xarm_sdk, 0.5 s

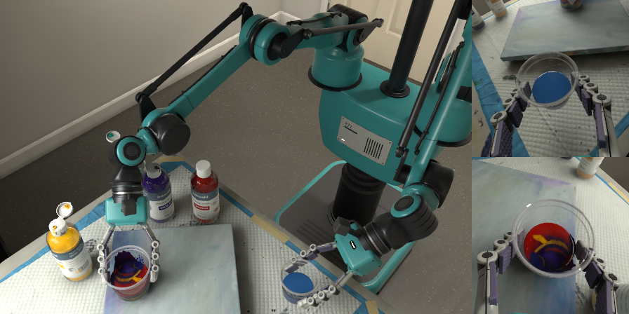R 915 -78 837, 52 55 -65, 73 -68 0, 83. L 694 189 849, 69 -43 -59, -53 -85 0, 67. Camera 1100 394 1644, -51 -48 -71, -69 73 0
right.set_servo_cartesian([915.2, -78.4, 837.1, 179.6, -49.4, 47.4])
right.set_gripper_position(610)
left.set_servo_cartesian([693.8, 189.0, 849.0, -179.9, -54.0, -31.9])
left.set_gripper_position(494)

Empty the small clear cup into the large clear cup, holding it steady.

right.set_servo_cartesian([915.3, -78.1, 836.4, 179.6, -49.4, 47.4])
right.set_gripper_position(593)
left.set_servo_cartesian([776.9, 115.8, 902.0, -167.2, -54.4, -47.9])
left.set_gripper_position(484)
